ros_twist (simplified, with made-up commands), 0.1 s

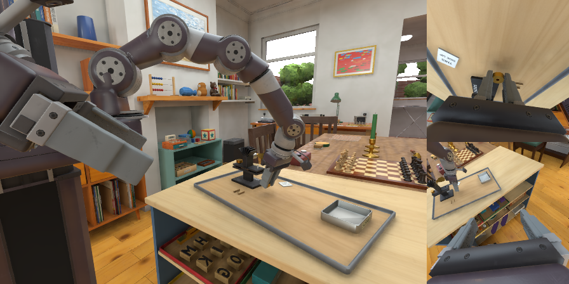R 372 53 277, 36 70 -62, 88 -47 -3, 94. L 281 580 49, -38 7 -92, -21 -98 1, 24. Base. Camera 586 -56 326, -65 74 -18, 76 65 -3

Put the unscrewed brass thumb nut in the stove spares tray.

right_twist: {linear: {x: 0.000, y: 0.000, z: 0.000}, angular: {x: 0.00, y: 0.00, z: 0.00}}
right_gripper: {position: 0.094}
left_twist: {linear: {x: 0.003, y: 0.000, z: -0.051}, angular: {x: 0.00, y: 0.00, z: 0.00}}
left_gripper: {position: 0.020}
cmd_vel: {linear: {x: 0.000, y: 0.000}, angular: {z: 0.00}}
